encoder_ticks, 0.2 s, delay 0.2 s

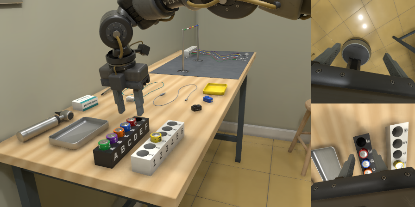R joints 116 45 123 41 53 56 122, 416 -809 81, -12 -12 -99, -72 70 0, 44. L joints 139 -10 -133 83 -41 54 -172, 527 -9 218, 0 0 -100, 0 -100 0, 110. Torso joints 597. Camera 581 -164 342, -32 -88 -35, -93 36 -4
3363,2565,3447,2516,2649,2683,3433,44,3635,1935,530,2987,1583,2667,88,110,597

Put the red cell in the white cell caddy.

3355,2566,3450,2514,2647,2676,3430,44,3635,1934,529,2986,1582,2668,87,110,597
